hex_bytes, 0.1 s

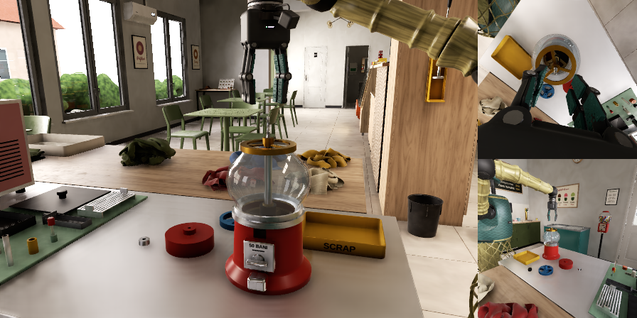R 49 38 678, -1 100 1, -97 -1 -23, 48. Base. Camera 415, 0 24 97, 100 2 0

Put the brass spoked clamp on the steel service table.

8167F985080080080092C800800800
